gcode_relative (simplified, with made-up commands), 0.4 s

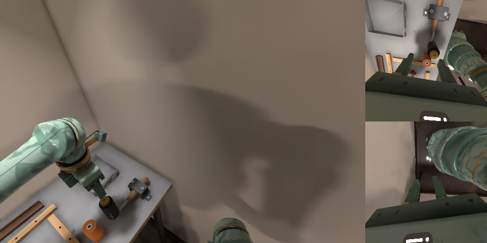R 214 -120 872, 1 0 -100, -94 34 -1, 33. L 385 227 1040, 1 0 -100, -66 -75 -1, 61. Base. Camera 112 -7 1518, 74 -6 -66, -8 -100 0

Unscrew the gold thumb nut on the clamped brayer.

T2 G91 G1 X-16.0 Y-10.6 Z-10.6 A0.0 B0.1 C-24.5 S60.9
